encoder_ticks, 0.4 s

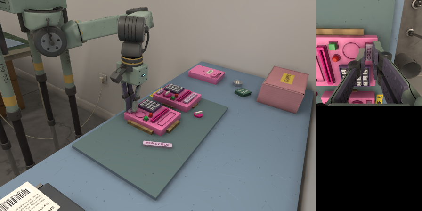R joints -67 98 78 126 77 95 30, 606 19 59, 0 0 -100, -100 0 0, 11. Torso joints 589. Base. Camera 1010 -476 451, -45 73 -52, 83 55 6
1290,3159,2933,3478,2921,3132,2387,11,589,0,0,2048

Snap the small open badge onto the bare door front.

1291,3151,2951,3481,2938,3123,2386,0,589,0,0,2048
